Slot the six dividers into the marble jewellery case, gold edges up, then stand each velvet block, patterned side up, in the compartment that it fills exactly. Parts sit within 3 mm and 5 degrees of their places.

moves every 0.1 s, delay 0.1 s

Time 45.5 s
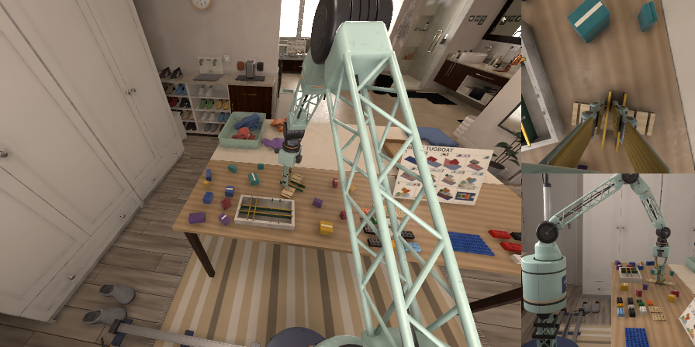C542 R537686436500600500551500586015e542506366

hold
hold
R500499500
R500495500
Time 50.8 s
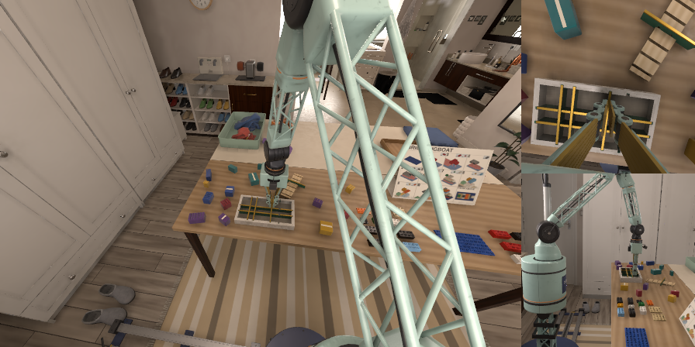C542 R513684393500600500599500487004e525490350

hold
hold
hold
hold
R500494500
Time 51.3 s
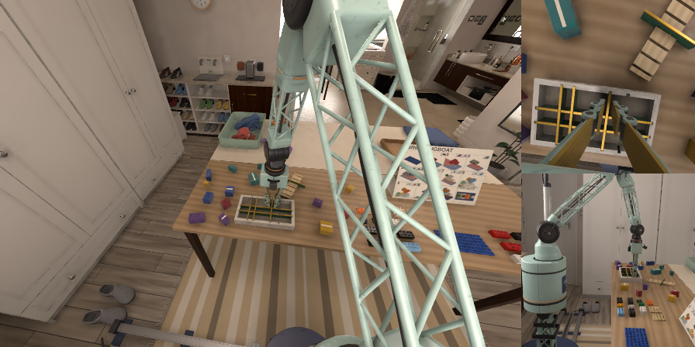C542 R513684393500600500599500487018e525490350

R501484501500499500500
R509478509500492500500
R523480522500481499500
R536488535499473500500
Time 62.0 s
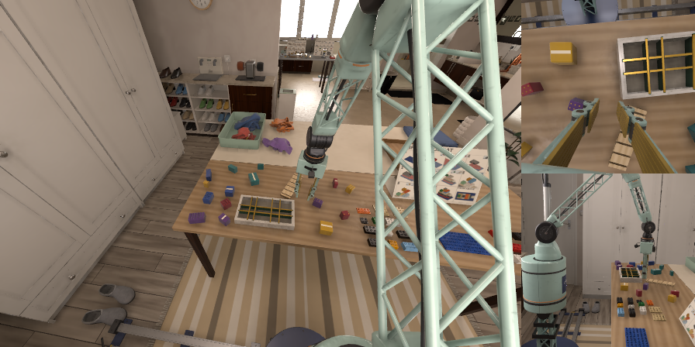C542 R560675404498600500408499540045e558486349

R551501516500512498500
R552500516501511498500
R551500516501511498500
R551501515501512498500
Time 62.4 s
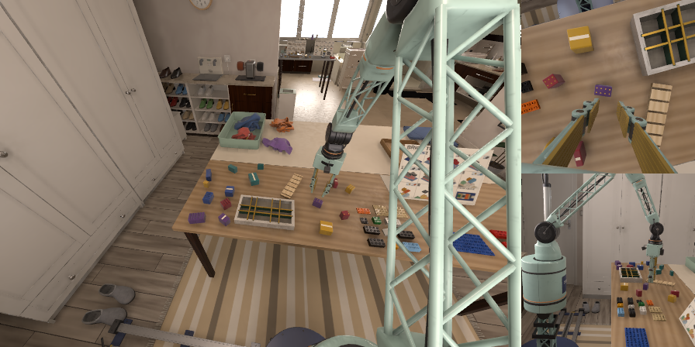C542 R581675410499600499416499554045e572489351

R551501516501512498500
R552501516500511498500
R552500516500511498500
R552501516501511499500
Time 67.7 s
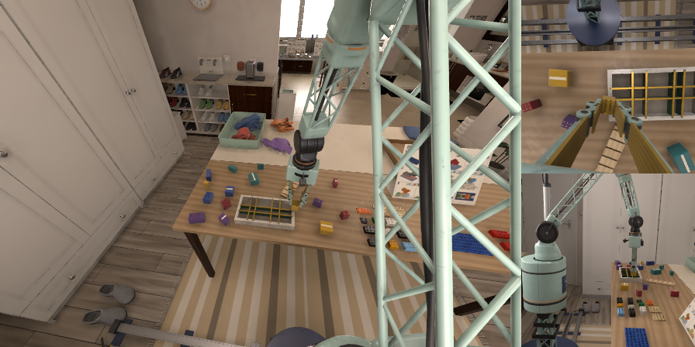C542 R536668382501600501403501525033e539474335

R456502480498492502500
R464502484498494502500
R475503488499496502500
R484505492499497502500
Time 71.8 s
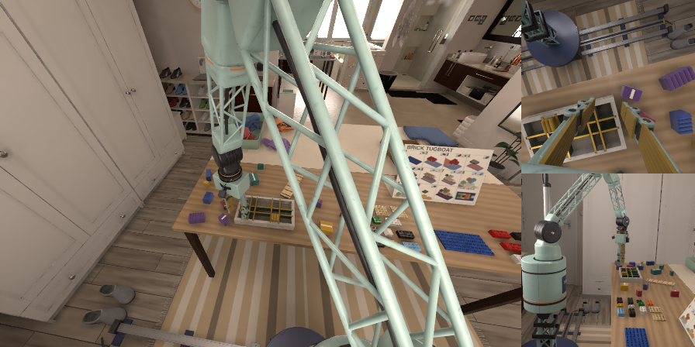C542 R466673373502600500415502553066e493483328

R465502500500508502500
R475502500500506502500
R484504500500504502500
R492504500500502502500
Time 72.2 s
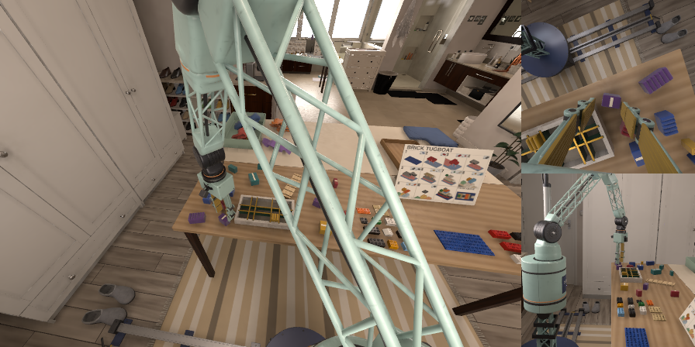C542 R455674373502600500421501561066e486486327

R497503500500501502500
R499501500
hold
hold
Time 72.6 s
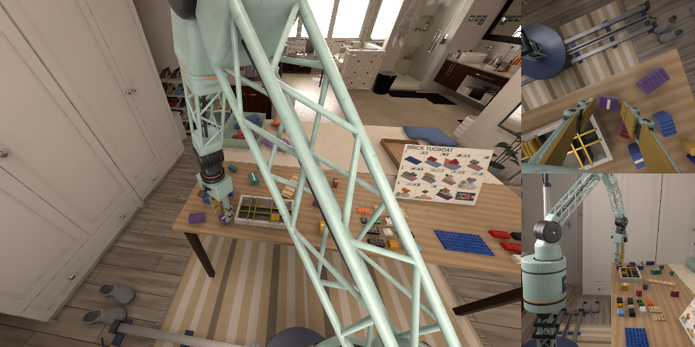C542 R454675373500600500421500562066e486486328

R500500500
R500501500
R500507501
R500513501
R500515501
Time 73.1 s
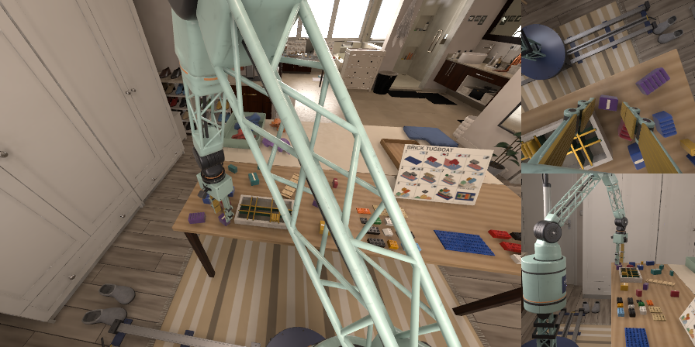C542 R454677373500600500421500562066e485488330

R500512501
R500509500501501500500
R500506500
hold
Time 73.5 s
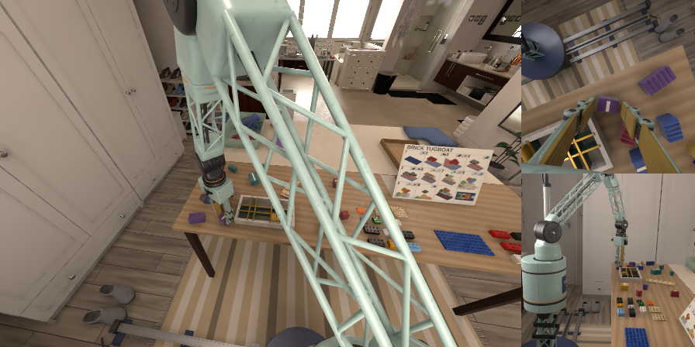C542 R454682373500600500422500563066e483491332

hold
R500500500500500500460
R500500500500500500460
R500500500500500500460
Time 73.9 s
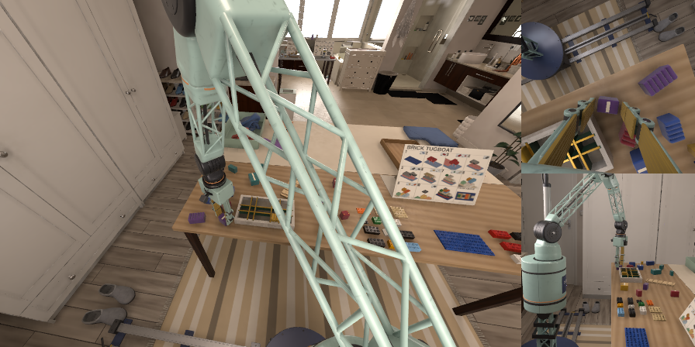C542 R454682373500600500422500563066e483491331

R500500500500500500460
R500500500500500500460
R500500500500500500490
R500499500500500500490
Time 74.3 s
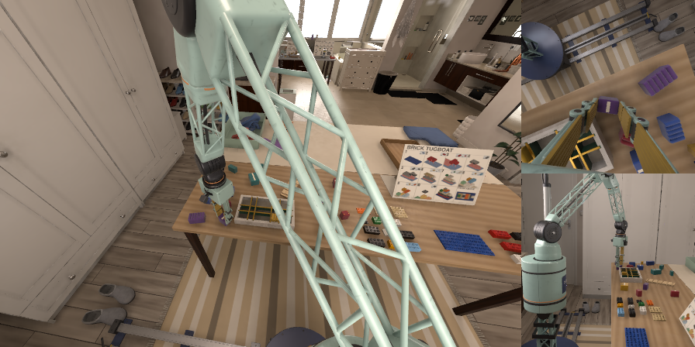C542 R454682373500600500422500563051e483491331

R500493500500500500490
R500486500
R500478500
R501474500
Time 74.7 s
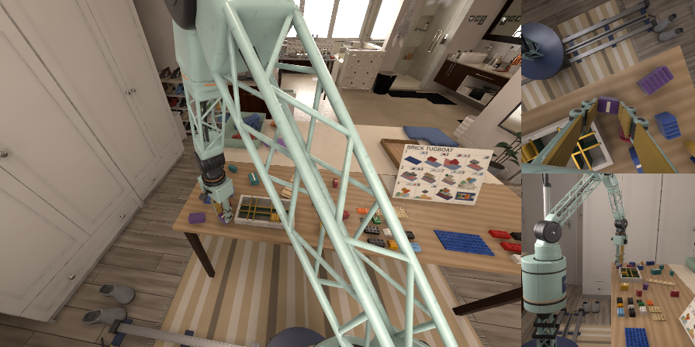C542 R454677373500600501422499563051e485487329

R508472502499506500500
R516473505499512500500
R531482511499517500500
R543491514499519499500
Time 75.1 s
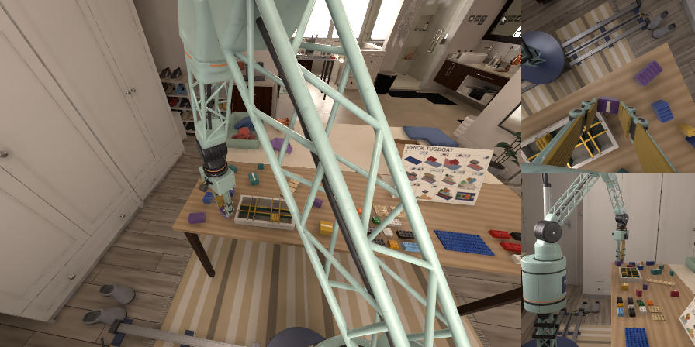C542 R463666376499600500435499576051e494480325

R550498516499521499500
R551500516500521499500
R550500516501521499500
R550501516500521498500
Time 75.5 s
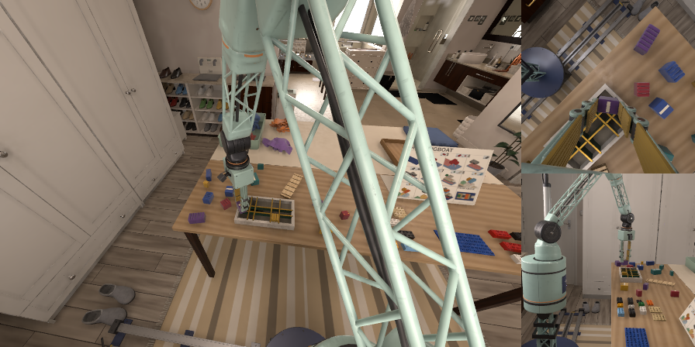C542 R481666382498600500457499590051e507478330

R551501516500521498500
R551501517500521498500
R550500516500521498500
R549500516500520498500
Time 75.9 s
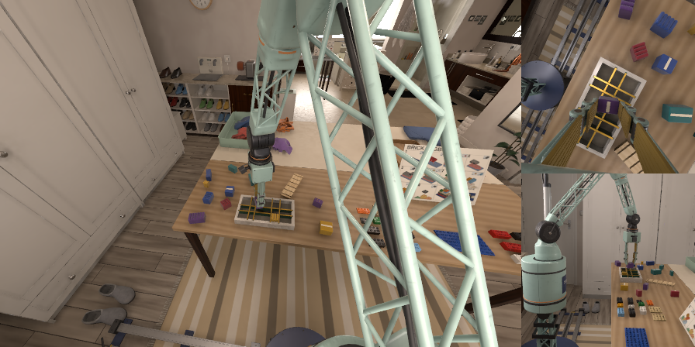C542 R502666389498600499487501599051e521478335

R543501514501517498500
R534502511501514498500
R523503508501510498500
R516505506500507498500
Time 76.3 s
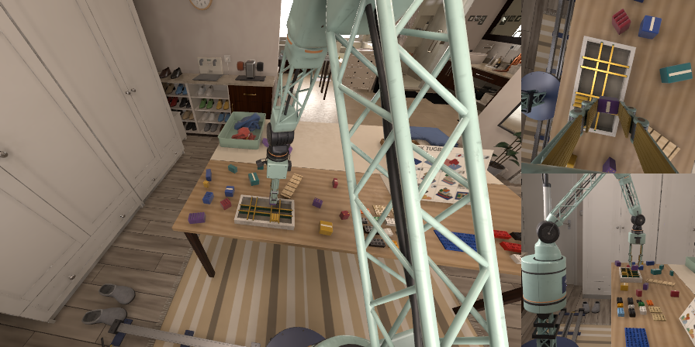C542 R517666394499600500509500600051e530478338

R508505503500504498500
R503504501
R500502500501501499500
hold
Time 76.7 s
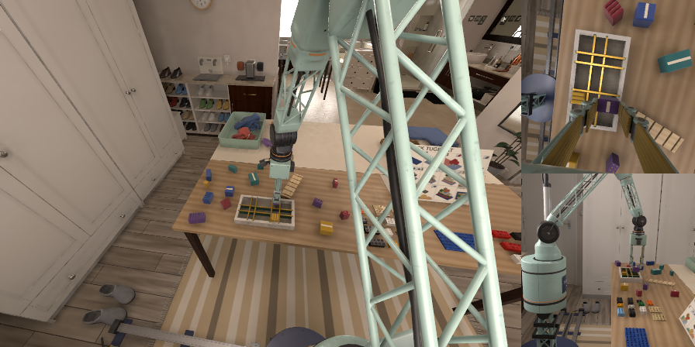C542 R519668395500600500512500599051e531479340

hold
hold
R500505500
R501511500
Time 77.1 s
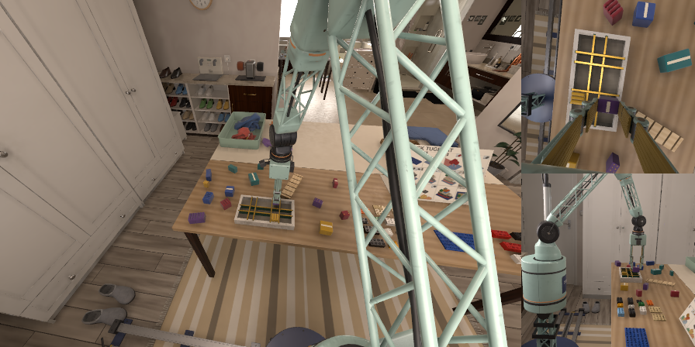C542 R519669395500600500513500599051e530480340

R501515500
R500514500
R500513499
R500512500
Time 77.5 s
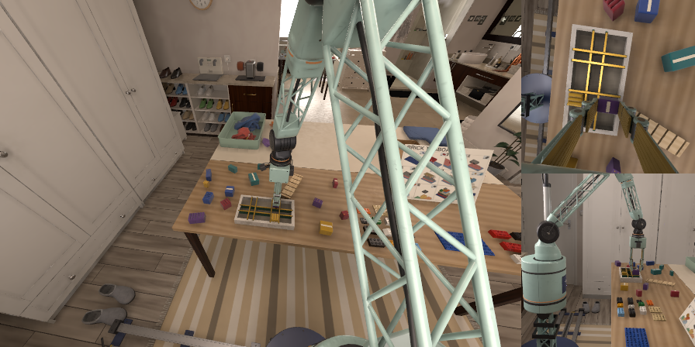C542 R519674394500600500513500599051e530484344

R500510500
R500509500
R500508500
R500505500
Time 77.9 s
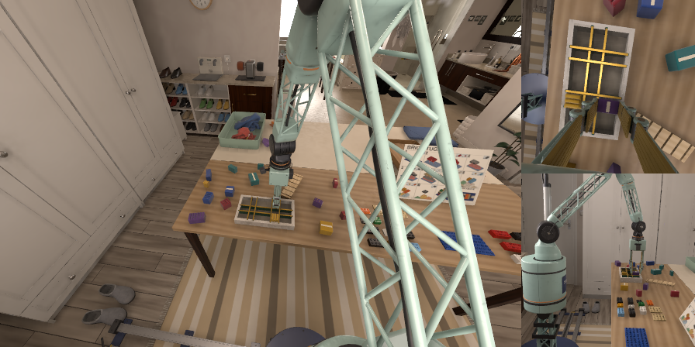C542 R519678394500600500513500599051e529486347

R500502500
hold
hold
R500500500500500500515
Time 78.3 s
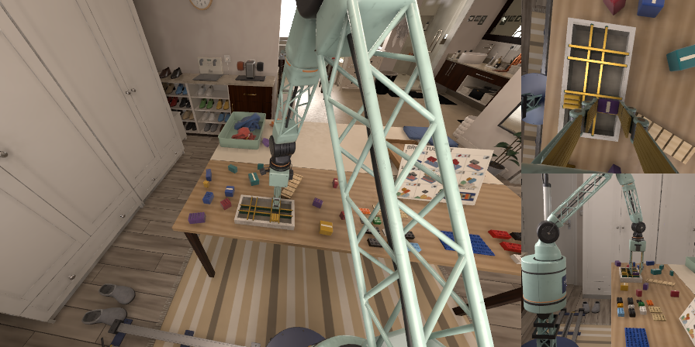C542 R519679394500600500513500599051e529487347

hold
hold
hold
hold
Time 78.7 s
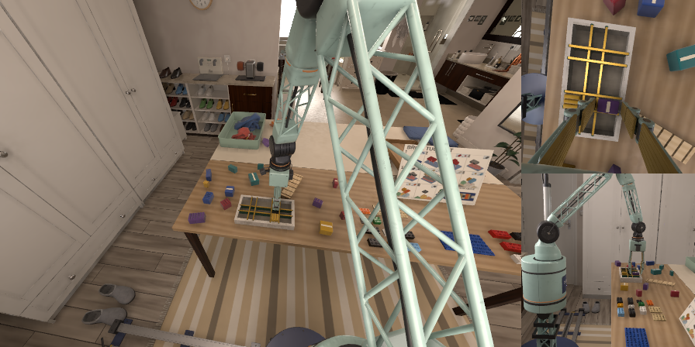C542 R519679394500600500513500599066e529487347

hold
R500495500
R501485501
R511481505
R529485513
R544493520499501500500
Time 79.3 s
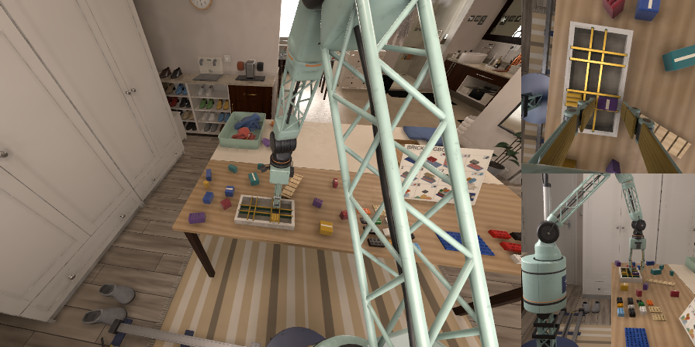C542 R522673396500600501513499599066e534483344

R550497523
R550500523500501500500
R550502523
R550502522501501499500
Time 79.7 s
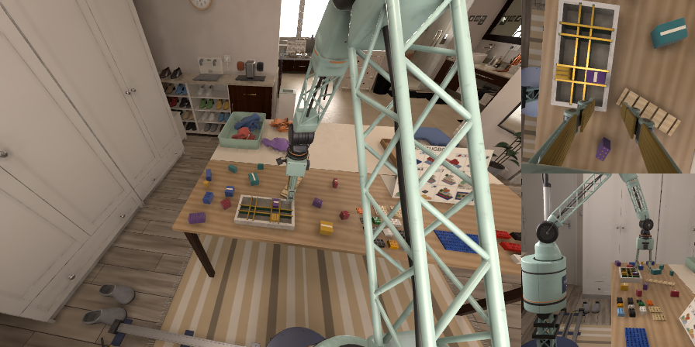C542 R545672406499600500514501599066e548485348

R550502522
R550501522501501498500
R550501523501501498500
R549502522
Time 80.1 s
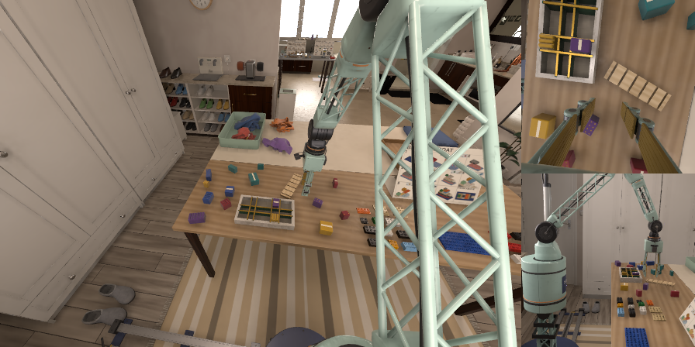C542 R565672416499600499515501599066e562489352

R550502523501502498500
R549501523
R550501523
R550502522501501498500
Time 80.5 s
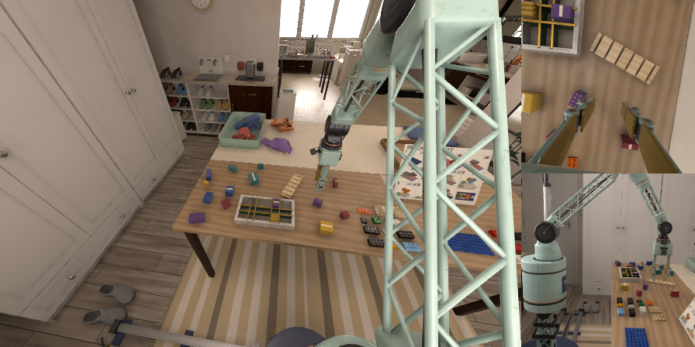C542 R583673424499600499517501599066e574495355

R550502522
R545501521501501499500
R538502518
R529502513
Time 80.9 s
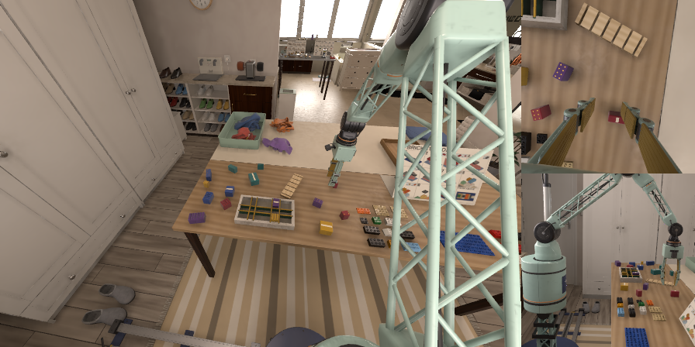C542 R605673434498600499518501598066e586501358

R520503509
R512504506
R505504502501501498500
R501503501
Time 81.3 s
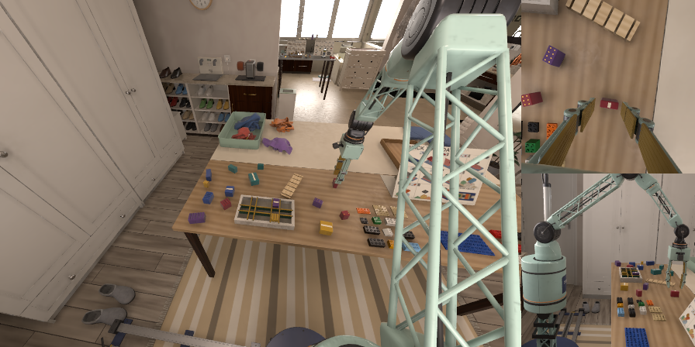C542 R611675436499600499518501598066e589504359

hold
hold
R500500500
hold
